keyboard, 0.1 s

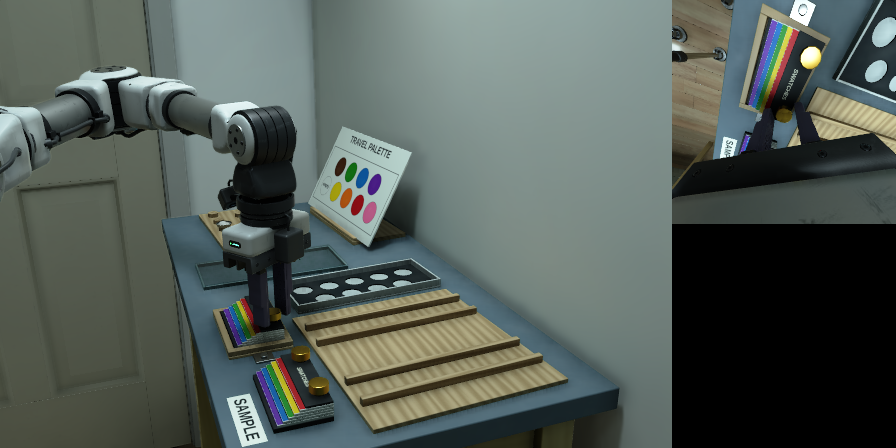R -90 363 754, 0 100 0, 59 0 81, 30. Base. Camera 407, -1 31 95, 100 2 0

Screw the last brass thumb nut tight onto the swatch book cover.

> q12 x1
